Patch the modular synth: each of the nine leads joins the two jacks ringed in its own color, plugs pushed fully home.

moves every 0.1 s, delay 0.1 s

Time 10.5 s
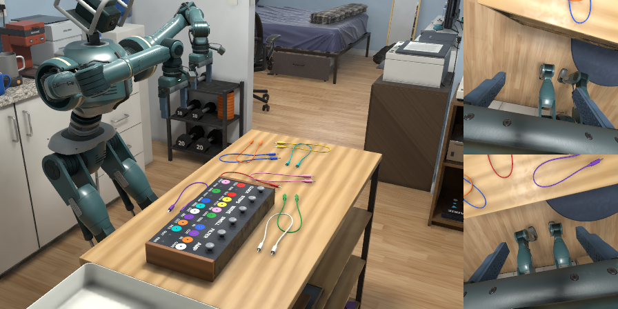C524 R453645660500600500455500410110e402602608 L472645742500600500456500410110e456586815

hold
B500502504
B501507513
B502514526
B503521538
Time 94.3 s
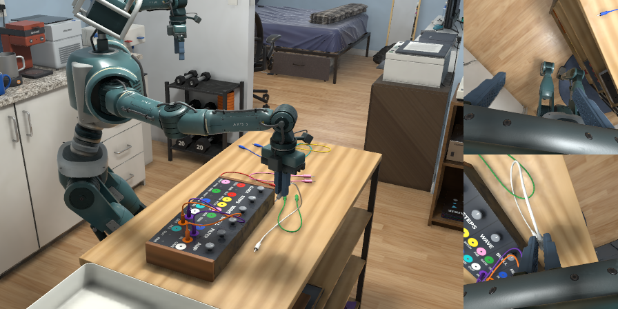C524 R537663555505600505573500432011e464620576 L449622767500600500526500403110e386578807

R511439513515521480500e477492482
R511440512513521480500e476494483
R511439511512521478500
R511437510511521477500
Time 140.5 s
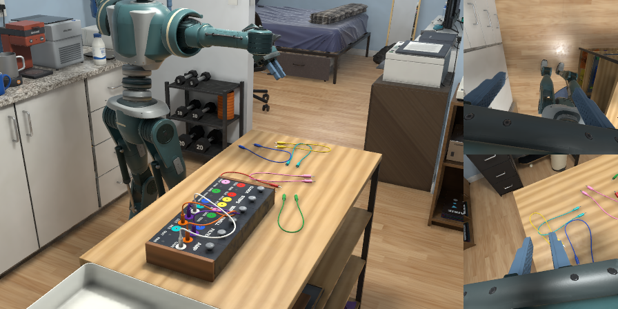C524 R552637745555572458440499420027e527591693 L418592867500600500575500434110e344547866

R499501500500500501500
R499503500501501503500
R498505500502501505500
R497507500502501506500
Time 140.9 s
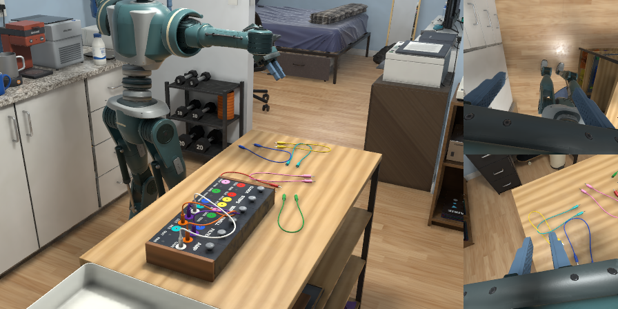C524 R552638745553574458439498421027e527591693 L418592867500600500575500434110e344547866

R496510501503501508500
R494512503504502510500
R492513504506503512500
R489515506508504514500
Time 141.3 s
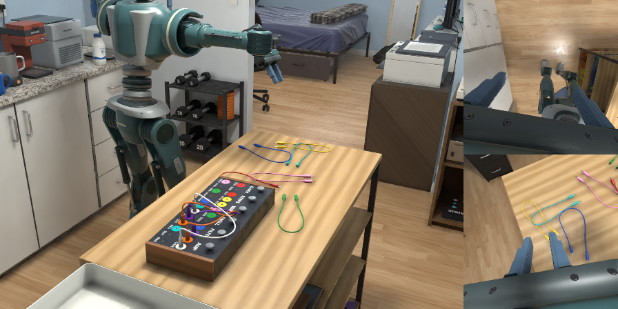C524 R550643746542582461438494422027e526591692 L418592867500600500575500434110e344547866

R485517509509504515500
R481518513511505516500
R477519517513507518500
R473518521515510520500
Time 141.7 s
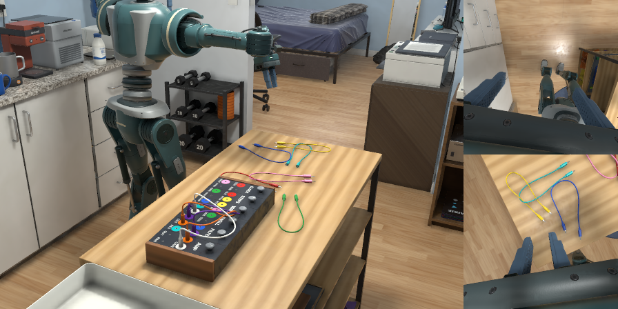C524 R543650750519594472434491425027e525592691 L418592867500600500575500434110e344547866

R469516524516512521500
R466513528517514522500
R466508533518518523500
R468501537518521524500
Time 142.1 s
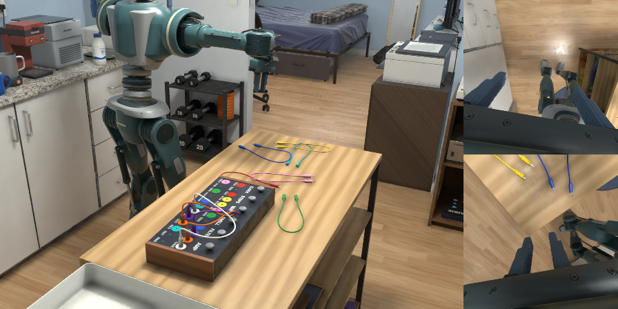C524 R529657761486599494425485436027e525592691 L418592867500600500575500434110e344547866

R471494540518524525500
R477488542518527526500
R486483544517531527500
R496478545516534528500
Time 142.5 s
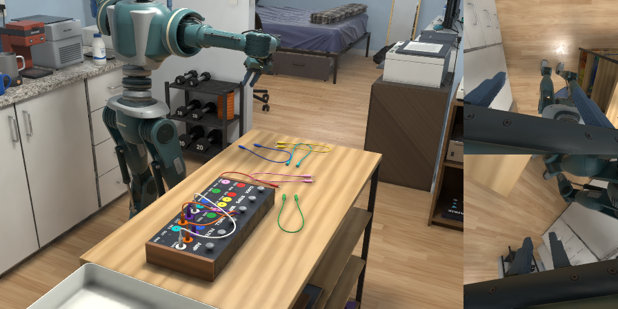C524 R518654778456585530413469461027e524593690 L418592867500600500575500434110e344547866

R508475544515536529500
R521474541513539529500
R534476536511541530500
R547479530509543530500
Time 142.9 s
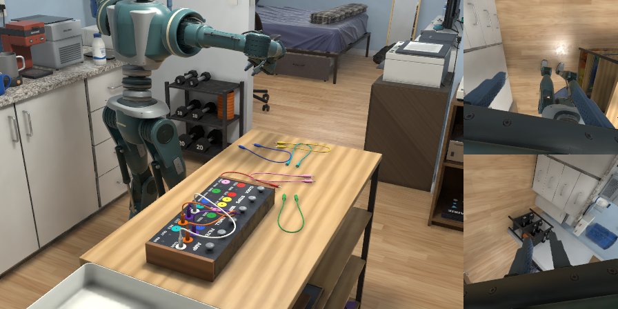C524 R523643796455555571422437498027e524594689 L418592867500600500575500434110e344547866

R559485521507545530500
R569493511506547531500
R574502498504547531500
R578511486503548532500
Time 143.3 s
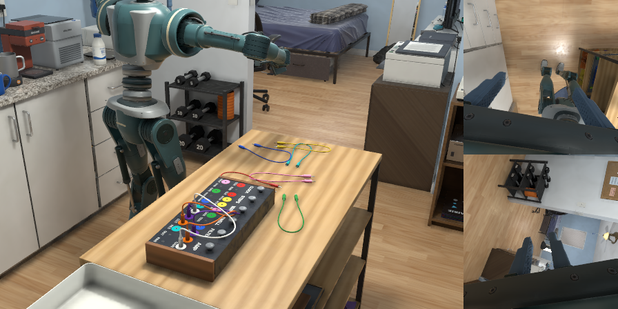C524 R549639804492533594467410529027e523594689 L418592867500600500575500434110e344547866

R579518476502548532500
R579524466502550532500
R577526457502552533500
R570527451503552532500
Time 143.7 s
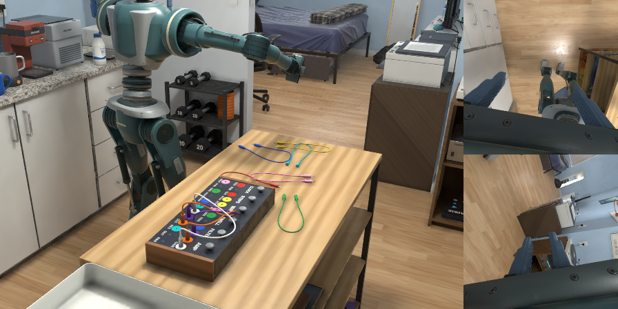C524 R582647792541539582534410526027e523595688 L418592867500600500575500434110e344547866

R558527449504550531500e504507507
R544529448505549531500e504509507 Le500502500
R528533447505548531500e504509508
R513534449505546530500e504507508
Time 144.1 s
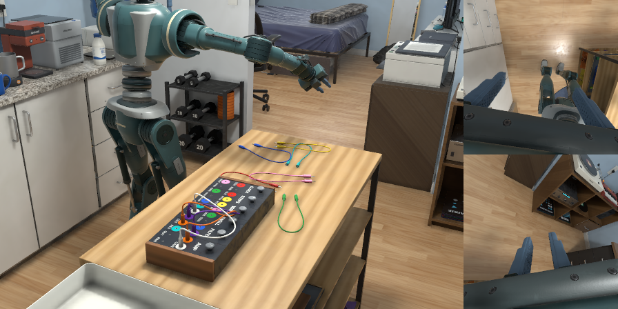C524 R605658770566561544574436478027e525598691 L418592867500600500575500434110e344548866

R499533454504543530500e503509507
R488532458504541530500e503511507
R477531464503538530500
R470527470502535529500
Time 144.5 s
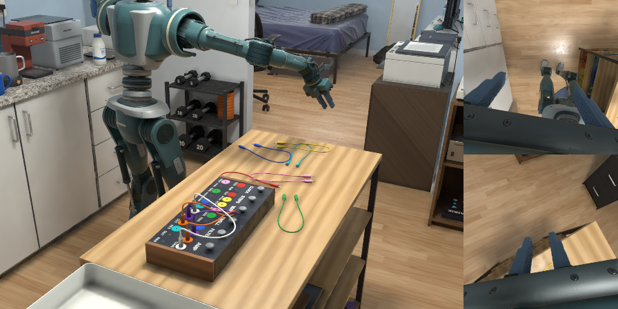C524 R603672751550586511565471429027e526601694 L418592867500600500575500434110e344547866

R465522477502532529500
R462516483501529528500e501511505
R460512488501526527500e500510503
R460508491500523526500e500509503
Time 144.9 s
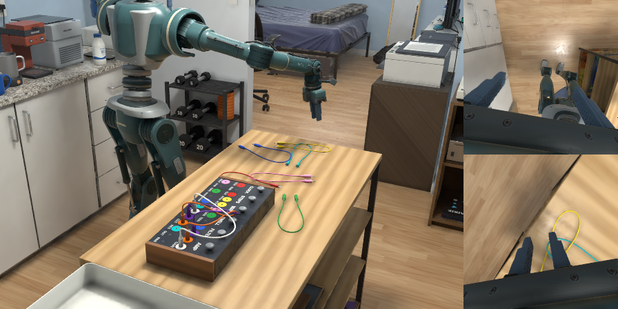C524 R588681742513599498532494406027e527604696 L418592867500600500575500434110e344547866

R464502494500520524500e500507503
R466499497500517522500e500507503
R469496499500514520500e499507502
R473495500500512518500
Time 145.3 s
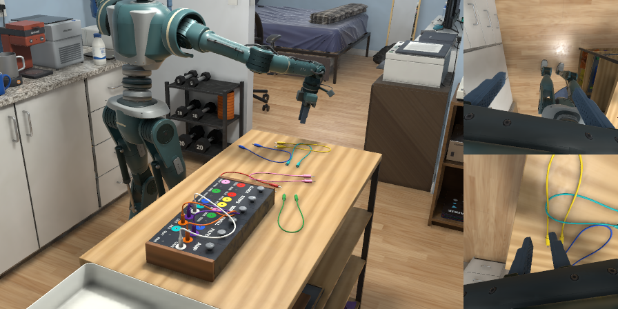C524 R573682740478598500504501400027e527608697 L418592867500600500575500434110e344547866

R477494501500510516500
R481494501500508514500
R485494501501506512500
R488494500501505509500
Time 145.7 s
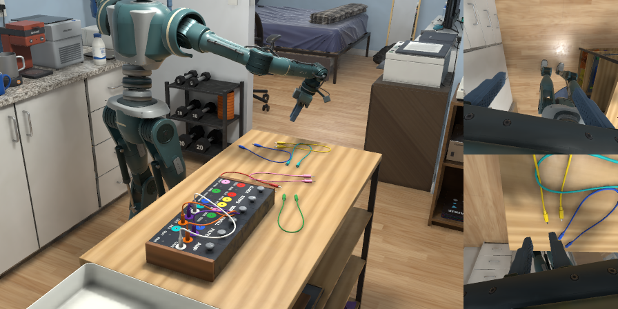C524 R563680740457590505490501400027e527609697 L418592867500600500575500434110e344547866

R492496500500503506500
R495498500499502504500
hold
R500500500500500500500
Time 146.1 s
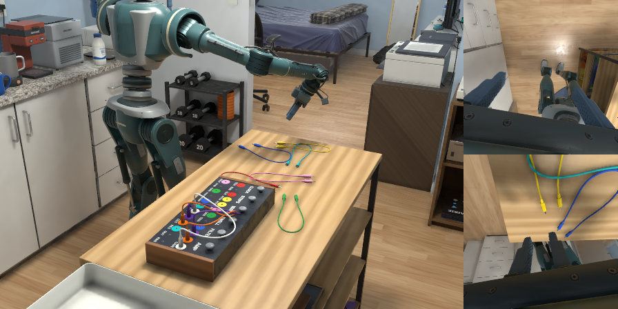C524 R560678740450586507485500401027e527610698 L418592867500600500575500434110e344547866

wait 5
R500500499
hold
hold
hold
R498513498500499500500
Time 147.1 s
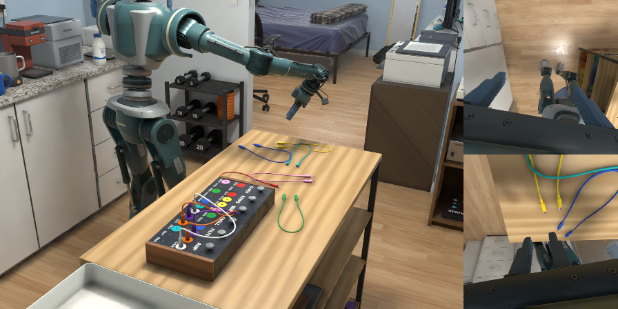C524 R560678740451587507486500401027e527610698 L418592867500600500575500434110e344547866

R497527496500498500500
R496537494500497500500
R496540494501497500500
R493538496
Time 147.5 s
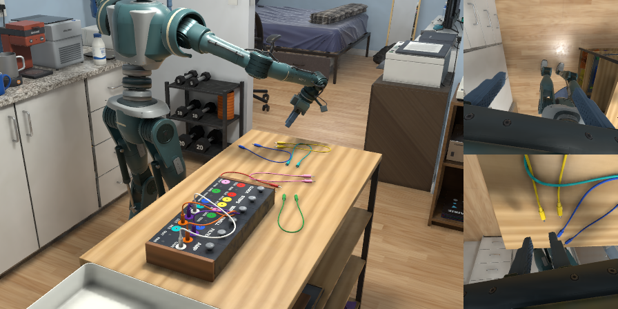C524 R559688738450587506488500401027e526614699 L418592867500600500575500434110e344547866

R492533498500499500500
R492526499
R494519500
R496514500
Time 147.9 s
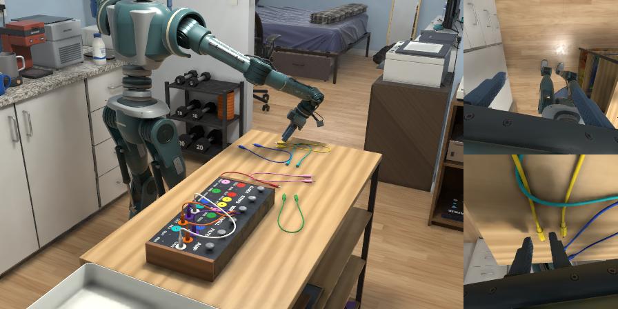C524 R556702737450586505491500400027e525620702 L418592867500600500575500434110e344547866

R498510501
hold
R500504500500500500473
R500504500500500500500
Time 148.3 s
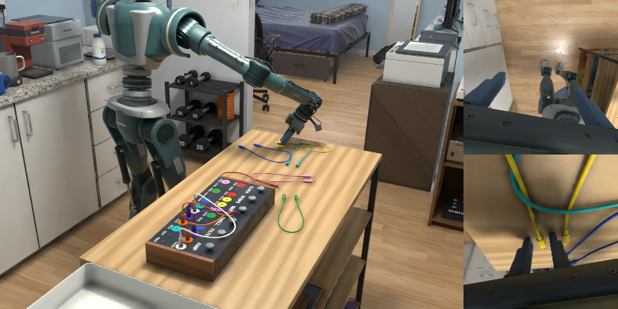C524 R555705737450586505491500400027e525622703 L418592867500600500575500434110e344547866

hold
hold
hold
hold
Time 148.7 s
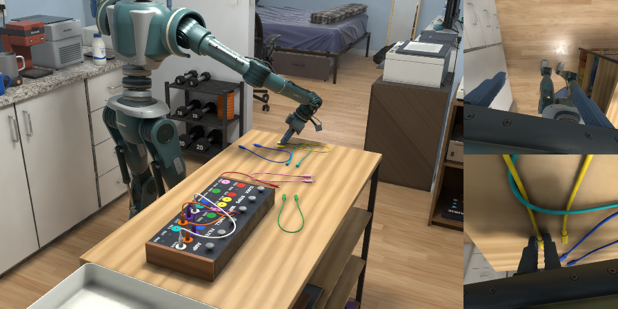C524 R555705737450586504491500400011e525622703 L418592867500600500575500434110e344547866

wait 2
R499492501
R500479500500500499500
R503466498500500497500
R504459499499500494500
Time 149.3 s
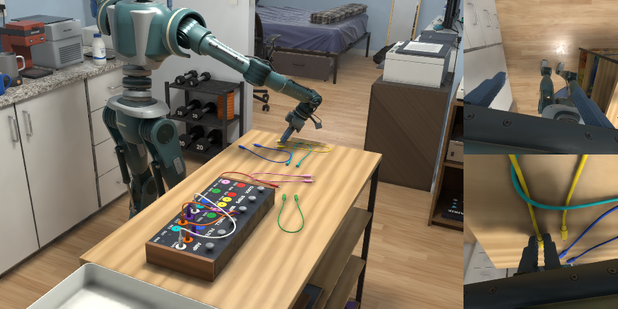C524 R555702737451587505491500400011e525619701 L419592867500600500575500434110e344547866

R508452498498501488500
R513446498498501482500
R515442498498500478500
R516440498498500476500
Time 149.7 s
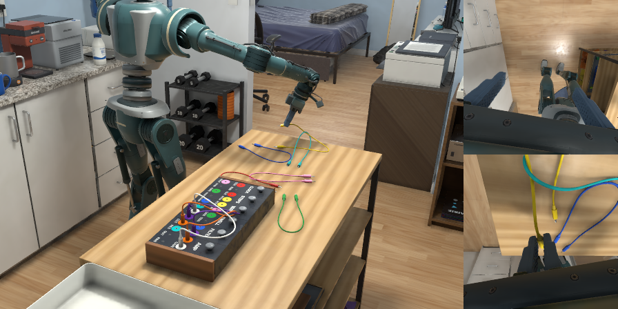C524 R559682736466594503490499401011e523603690 L418592867500600500575500434110e344547866

R516440498498501476500
R517439498498501476500
R517437497497501476500
R517438497497500476500
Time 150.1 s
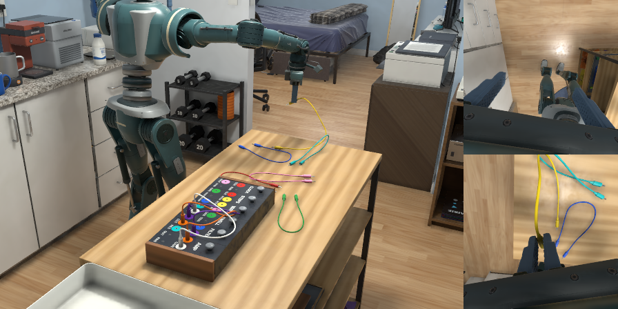C524 R566656735502600500489500401011e517580682 L418592867500600500575500434110e344547866

R518437498497500475500
R518436498497501475500
R517436497497501475500
R517435497497501475500
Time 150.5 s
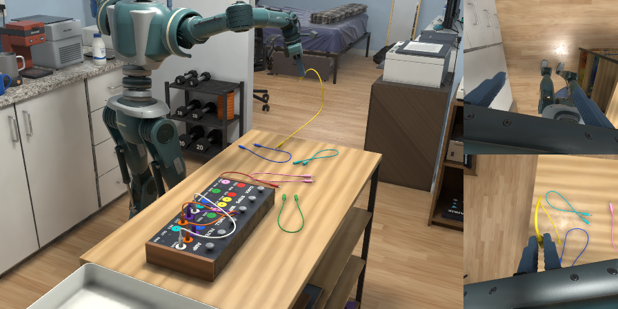C524 R573628735537593496489500401011e508567678 L418592867500600500575500434110e344547866

R517434498497500475500
R516434498497500475500
R515437498497501476500
R514441498497501478500
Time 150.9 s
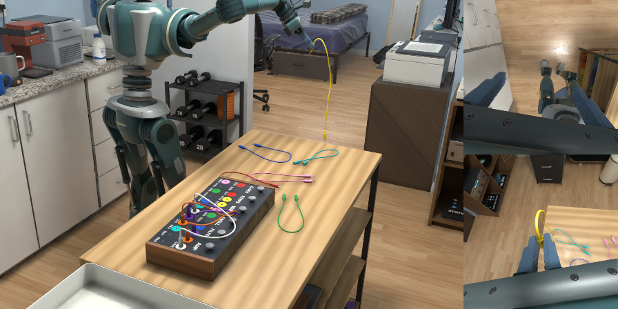C524 R580600734568573492488500401011e501560676 L418592867500600500575500434110e344547866

R511453498498501482500
R508466498498500487500
R504481499499500493500
hold
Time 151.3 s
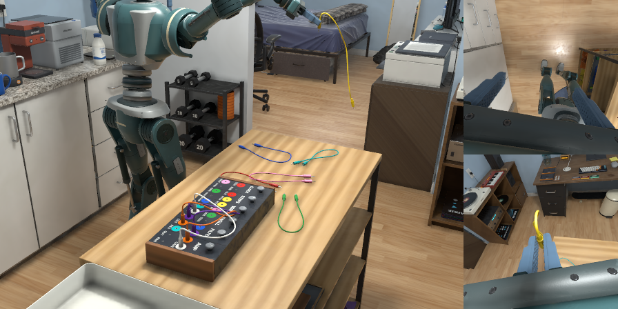C524 R585580733585552489487500401011e498556676 L418592867500600500575500434110e344547866

hold
hold
hold
hold
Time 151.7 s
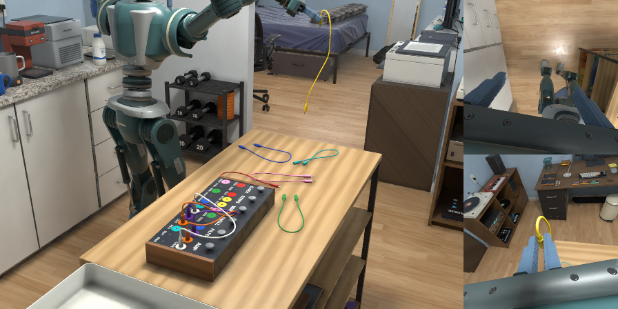C524 R585578733586550489487500401011e498556676 L418592867500600500575500434110e344547866

hold
hold
hold
hold
